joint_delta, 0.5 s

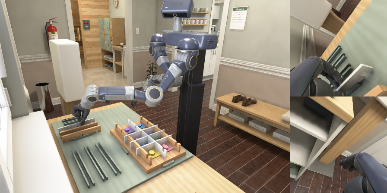R joints 84 -50 -3 122 37 -70 -94, 211 -240 786, 0 0 -100, 100 0 0, 96, tips 15 -12 123, 21 106 124, 4 106 125, -13 107 122, -28 104 102. L joints 20 62 -50 43 72 -63 -77, 683 143 912, 29 7 -96, -25 97 0, 2, tips 15 -38 124, 24 -54 125, 7 -54 125, -10 -40 61, -20 -38 55. Torso joints 623. Base. Camera 656 1145 1448, -31 -87 -37, -94 33 1

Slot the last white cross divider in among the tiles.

R500499500502500499500500t500500500 L551540490611503422587498t501494498i499503499m499503499r500500501l501500500 B500500500
